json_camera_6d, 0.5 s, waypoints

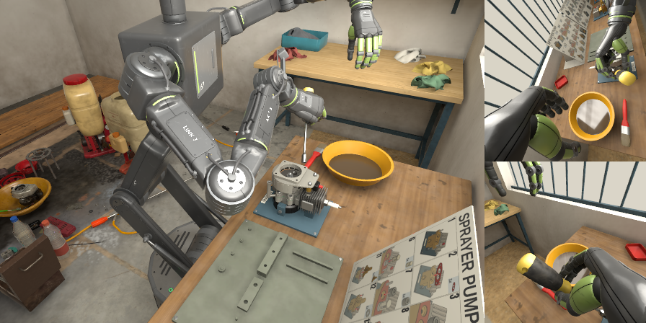R 191 -137 918, 10 28 96, 98 12 -14, 19, tips 15 31 124, 23 63 125, 6 65 125, -10 43 56, -22 42 51. L 343 -309 942, 1 80 60, -10 -59 80, 58, tips 15 -10 125, 21 -84 126, 4 -84 126, -13 -84 121, -27 -86 109. Base. Camera 1476, -2 -80 -60
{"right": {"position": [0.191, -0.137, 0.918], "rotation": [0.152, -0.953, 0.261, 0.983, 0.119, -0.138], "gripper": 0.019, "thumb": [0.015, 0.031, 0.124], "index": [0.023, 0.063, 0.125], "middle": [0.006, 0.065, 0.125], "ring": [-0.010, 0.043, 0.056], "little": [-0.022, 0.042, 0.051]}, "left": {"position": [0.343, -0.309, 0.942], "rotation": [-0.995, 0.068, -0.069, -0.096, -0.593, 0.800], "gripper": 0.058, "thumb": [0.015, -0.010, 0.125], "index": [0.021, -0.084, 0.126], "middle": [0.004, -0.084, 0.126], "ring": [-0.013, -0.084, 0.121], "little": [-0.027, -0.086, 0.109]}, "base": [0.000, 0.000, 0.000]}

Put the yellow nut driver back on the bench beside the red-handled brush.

{"right": {"position": [0.194, -0.102, 1.037], "rotation": [0.483, -0.631, 0.607, 0.871, 0.275, -0.407], "gripper": 0.005, "thumb": [0.018, 0.056, 0.113], "index": [0.022, 0.049, 0.120], "middle": [0.006, 0.053, 0.120], "ring": [-0.011, 0.042, 0.056], "little": [-0.021, 0.041, 0.051]}, "left": {"position": [0.343, -0.309, 0.941], "rotation": [-0.996, 0.067, -0.067, -0.093, -0.595, 0.799], "gripper": 0.059, "thumb": [0.014, -0.010, 0.125], "index": [0.021, -0.084, 0.126], "middle": [0.004, -0.084, 0.126], "ring": [-0.013, -0.084, 0.121], "little": [-0.027, -0.086, 0.109]}, "base": [0.000, 0.000, 0.000]}
